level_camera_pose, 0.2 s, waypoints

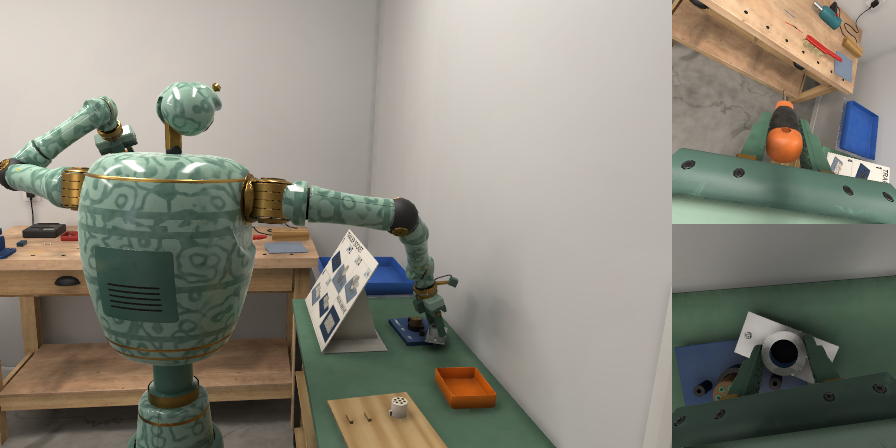R 328 643 1512, 33 94 10, 30 -1 -95, 47. L -650 197 1702, 11 76 64, 91 -33 24, 32. Base. Camera 686, 1 21 98, 100 -4 0
R582661628533594510530499405047 L338549675511576564591467524032 B500500500

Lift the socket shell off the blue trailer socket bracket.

R582662628533594510530499405039 L337549675511576564591467524000
